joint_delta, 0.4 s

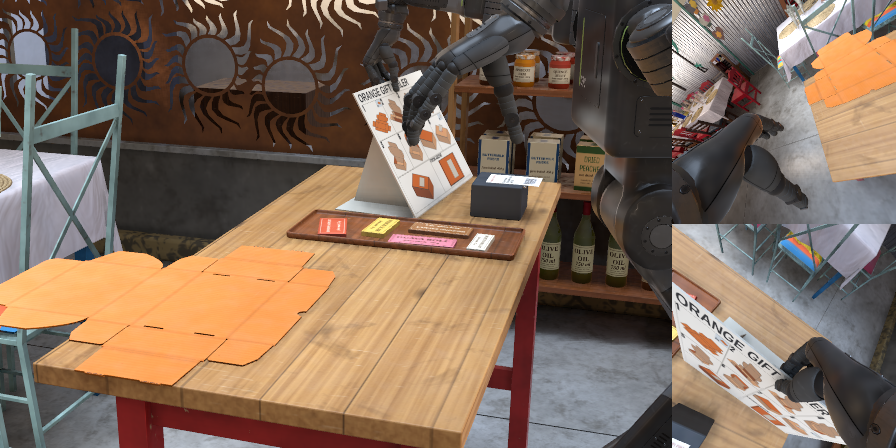R joints 92 71 -84 35 90 -90 -18, 372 -688 250, -45 21 -87, 84 -22 -50, 0, tips 15 42 125, 19 56 126, 4 54 125, -12 53 123, -28 51 109. L joints 55 118 -40 128 101 -58 20, 302 431 366, 0 0 -100, -100 0 0, 96, tips 15 12 123, 21 -106 124, 4 -106 125, -13 -107 122, -28 -104 102. Torso joints 358. Base. Camera 398 1480 574, 5 -96 -29, -100 -5 0

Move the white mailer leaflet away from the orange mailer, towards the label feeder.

R499497500495499501498505t500498499i500504499m500503500r500505499l500505500 B500500500
